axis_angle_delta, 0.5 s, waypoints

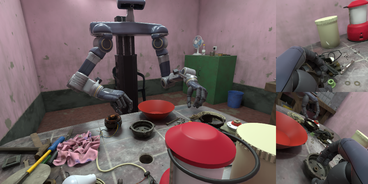R 480 -206 92, 14 38 -91, 51 77 40, 33, tips 15 23 125, 23 70 125, 6 72 125, -10 40 66, -22 39 60. L 569 113 96, 35 -47 -81, -92 -3 -38, 29, tips 15 -24 124, 24 -67 125, 6 -68 125, -10 -40 65, -21 -39 59. Camera 1085 -375 369, -89 35 -29, 38 93 -3

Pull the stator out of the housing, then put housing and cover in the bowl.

right position: 2.1 1.9 -0.7; rotation: 0.32 0.07 -0.94 31.1; gripper: 3.0; thumb: 0.0 0.1 0.0; index: 0.0 -0.1 0.0; middle: 0.0 -0.3 0.0; ring: -0.1 0.0 0.0; little: 0.1 0.0 0.0
left position: -0.3 6.4 -1.2; rotation: 0.41 -0.55 0.72 19.5; gripper: 3.1; thumb: 0.0 0.0 0.1; index: 0.0 -0.2 0.1; middle: 0.0 -0.2 0.1; ring: 0.0 0.0 0.1; little: 0.0 0.0 0.1
